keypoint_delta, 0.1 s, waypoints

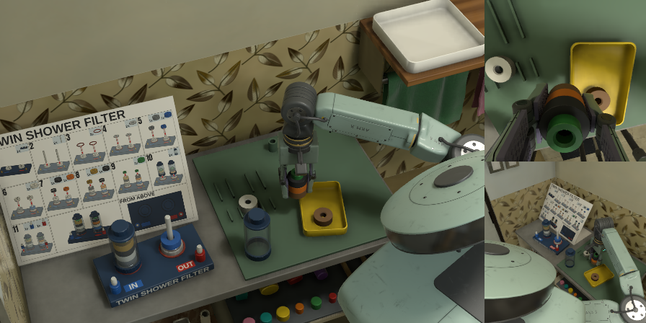R 77 1343 1244, 0 100 0, 100 0 4, 42. Base. Camera 1443, -2 71 70, 100 3 0

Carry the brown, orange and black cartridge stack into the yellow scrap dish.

R528509512509500499492499499 B499500500
